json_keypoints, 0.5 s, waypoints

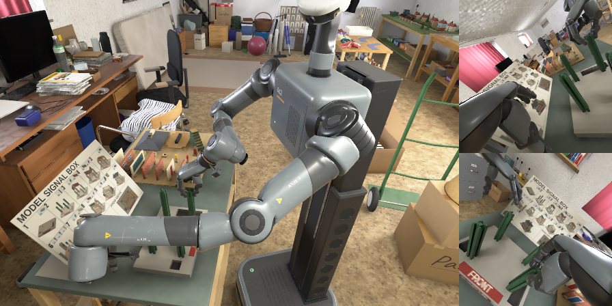R 439 -38 170, 2 0 -100, 96 -28 2, 13, tips 17 31 123, 25 62 125, 6 60 125, -13 42 57. L 683 126 154, 3 -27 -96, -13 95 -27, 96, tips 17 13 122, 29 -106 123, 6 -107 125, -18 -107 121. Base. Camera 475 682 829, -20 -80 -57, -97 23 1
{"right": {"points": [436.4, -37.9, 290.4, 423.4, -33.8, 170.0, 455.2, -43.0, 170.8], "thumb": [16.8, 31.3, 123.4], "index": [24.8, 61.6, 125.0], "middle": [5.6, 60.1, 124.8], "ring": [-13.5, 42.1, 57.0]}, "left": {"points": [678.9, 158.4, 269.8, 675.7, 181.7, 138.6, 690.3, 70.9, 169.9], "thumb": [16.9, 12.7, 121.9], "index": [29.1, -106.0, 123.5], "middle": [5.6, -106.9, 124.6], "ring": [-18.0, -107.0, 121.0]}, "base": [0.0, 0.0, 0.000]}

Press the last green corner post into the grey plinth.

{"right": {"points": [437.0, -38.2, 282.7, 430.0, -35.6, 162.5, 449.4, -41.5, 163.0], "thumb": [20.9, 61.5, 110.3], "index": [23.8, 44.7, 118.7], "middle": [5.6, 44.4, 117.4], "ring": [-13.4, 42.2, 56.9]}, "left": {"points": [678.9, 157.5, 270.1, 675.2, 181.5, 139.0, 690.6, 70.7, 169.6]}, "base": [0.4, 0.0, 0.001]}
